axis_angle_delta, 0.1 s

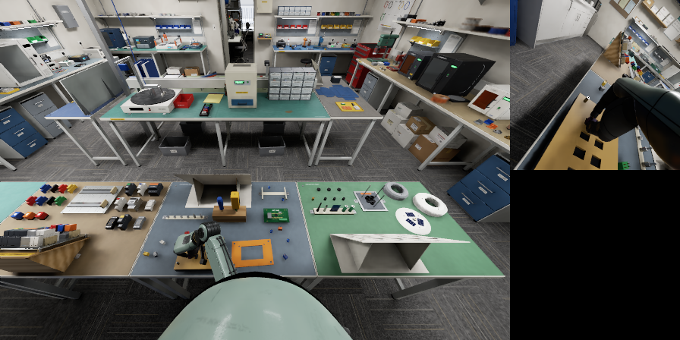R 401 317 65, 1 6 -100, 1 100 6, 1, tips 20 42 148, 22 70 150, 8 54 76, -13 51 67. Base. Head 0 45. Camera 111 0 933, 71 0 -71, 0 -100 0

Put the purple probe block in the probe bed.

position: 0.0 0.0 0.3; rotation: -0.91 0.39 0.12 0.1; gripper: 0.0; thumb: 0.1 0.9 -0.2; index: 0.2 -0.8 -0.2; middle: 0.0 -0.1 0.0; ring: 0.0 0.0 0.0
base: 0.0 0.0 0.0
head: 0.0 0.1
